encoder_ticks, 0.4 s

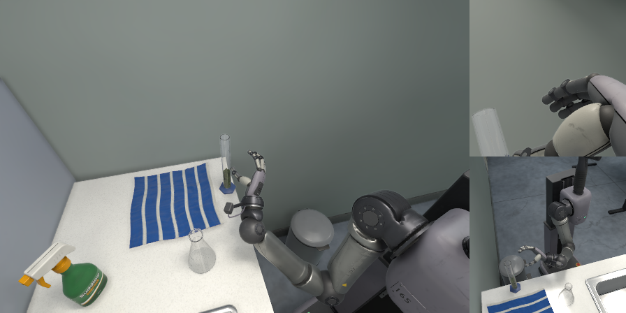R joints 19 -10 -142 125 -121 59 -59, 267 -484 205, 4 -100 9, -84 1 54, 59, tips 13 3 105, 18 75 106, 3 76 105, -10 76 102. Torso joints 751. Camera 519 -53 687, -34 -65 -68, -88 47 -1
2261,1936,437,3465,672,2721,1375,59,13,3,105,18,75,106,3,76,105,-10,76,102,751

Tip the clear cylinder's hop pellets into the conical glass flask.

2120,1901,458,3518,867,2695,1536,60,13,3,105,18,75,106,3,75,105,-11,76,102,750
